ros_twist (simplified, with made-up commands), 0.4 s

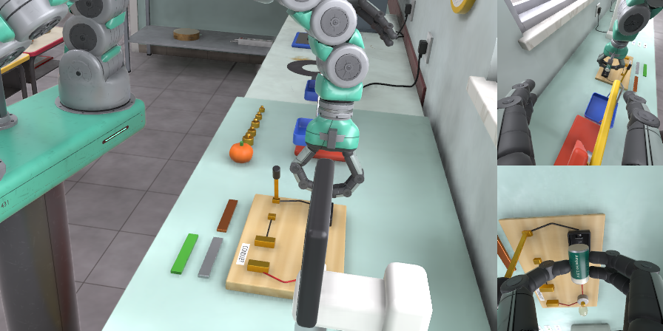R 659 53 68, 3 -12 -99, 98 21 0, 20, tips 0 -20 128, 12 17 130, -12 17 130. L 624 356 283, 48 -65 -58, -82 -58 -2, 126, tips 0 75 145, 12 -74 147, -12 -74 147. Camera 843 -834 574, -32 83 -45, 93 38 5

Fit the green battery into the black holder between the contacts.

right_twist: {linear: {x: 0.001, y: 0.002, z: -0.048}, angular: {x: -0.02, y: 0.00, z: 0.00}}
right_gripper: {position: 0.006}
right_thumb: {thumb_x: 0.000, thumb_y: 0.000, thumb_z: 0.000}
right_index: {index_x: 0.000, index_y: 0.000, index_z: 0.000}
right_middle: {middle_x: 0.000, middle_y: 0.000, middle_z: 0.000}
left_twist: {linear: {x: 0.000, y: 0.000, z: 0.000}, angular: {x: 0.00, y: 0.00, z: 0.00}}
left_gripper: {position: 0.126}
left_thumb: {thumb_x: 0.000, thumb_y: 0.000, thumb_z: 0.000}
left_index: {index_x: 0.000, index_y: 0.000, index_z: 0.000}
left_middle: {middle_x: 0.000, middle_y: 0.000, middle_z: 0.000}
